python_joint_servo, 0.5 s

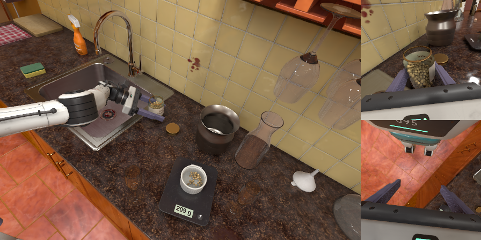R joints 132 4 -85 88 -48 97 -91, 300 54 304, 0 0 -100, 0 100 0, 128. L joints 88 30 123 76 150 87 -122, 500 687 32, 92 8 -37, 8 -100 0, 70. Torso joints 369. Camera 565 48 677, 3 69 -73, 99 9 12
right.servo_j([2.306, 0.066, -1.492, 1.538, -0.835, 1.695, -1.591])
right.gripper.move(0.128)
left.servo_j([1.531, 0.528, 2.138, 1.323, 2.615, 1.518, -2.134])
left.gripper.move(0.070)
torso.move(0.369)

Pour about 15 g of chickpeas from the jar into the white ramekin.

left.servo_j([1.531, 0.529, 2.139, 1.321, 2.615, 1.517, -2.133])
left.gripper.move(0.128)
